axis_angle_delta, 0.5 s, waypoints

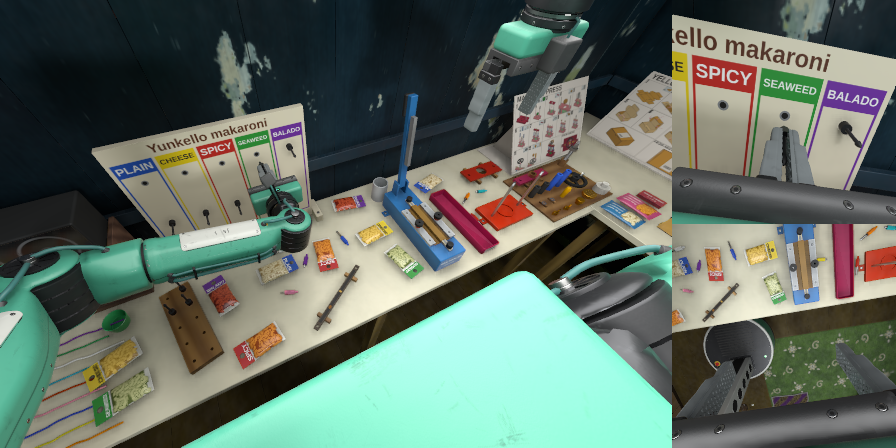R 395 -443 519, 0 0 -100, 1 -100 0, 110. L 689 -97 301, 100 0 -1, 0 -100 0, 5. Base. Camera 136 -24 745, 57 -28 -78, -43 -90 1

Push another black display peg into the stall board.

right position: 0.0 0.1 0.0; rotation: -0.20 0.77 0.61 0.1
left position: 0.7 -0.1 0.1; rotation: -0.42 -0.56 -0.72 0.7; gripper: 0.0
